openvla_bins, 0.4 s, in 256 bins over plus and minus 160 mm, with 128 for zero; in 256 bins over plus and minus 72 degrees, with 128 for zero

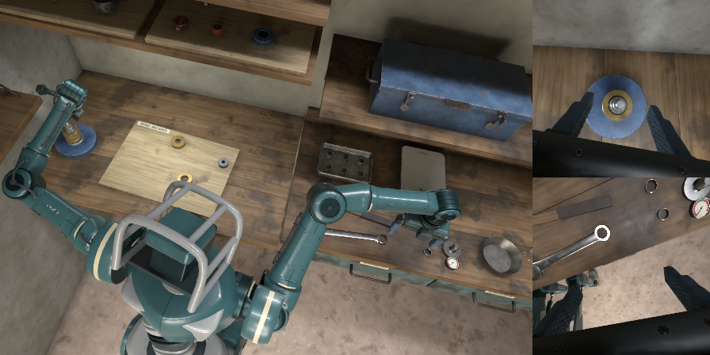R 427 174 1130, -8 51 86, 94 33 -11, 110. L -681 -199 1305, -54 26 80, 39 -77 51, 72. Base. Camera 2096, 8 -51 -86

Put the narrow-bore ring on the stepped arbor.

128 128 128 128 128 128 255 187 143 111 124 140 142 167 128 128 128
